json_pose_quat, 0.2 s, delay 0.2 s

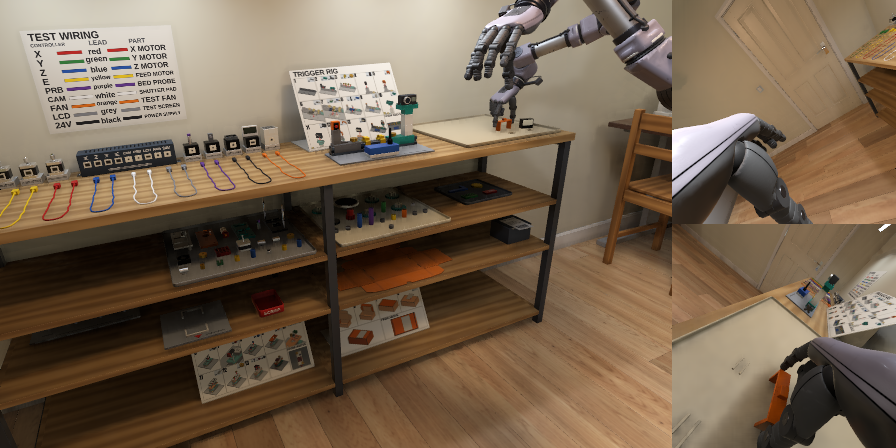R 341 -587 884, 0 0 -100, 77 63 0, 56, tips 15 -2 125, 25 95 126, 5 43 74, -11 40 66, -27 37 59. L 472 334 1141, 12 23 -97, -62 -74 -25, 96, tips 15 12 123, 26 -105 124, 5 -106 125, -16 -106 122, -40 -102 103. Base. Camera 552 1267 1236, 23 -89 -39, -97 -23 -5
{"right": {"position": [0.341, -0.587, 0.884], "rotation": [0.000, 0.429, 0.903, 0.003], "gripper": 0.056, "thumb": [0.015, -0.002, 0.125], "index": [0.025, 0.095, 0.126], "middle": [0.005, 0.043, 0.074], "ring": [-0.011, 0.040, 0.066], "little": [-0.027, 0.037, 0.059]}, "left": {"position": [0.472, 0.334, 1.141], "rotation": [0.128, -0.933, 0.336, -0.017], "gripper": 0.096, "thumb": [0.015, 0.012, 0.123], "index": [0.026, -0.105, 0.124], "middle": [0.005, -0.106, 0.125], "ring": [-0.016, -0.106, 0.122], "little": [-0.040, -0.102, 0.103]}, "base": [0.000, 0.000, 0.000]}

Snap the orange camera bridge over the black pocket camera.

{"right": {"position": [0.341, -0.586, 0.885], "rotation": [0.000, 0.421, 0.907, 0.002], "gripper": 0.049, "thumb": [0.015, 0.004, 0.125], "index": [0.024, 0.089, 0.126], "middle": [0.005, 0.043, 0.073], "little": [-0.027, 0.038, 0.059]}}
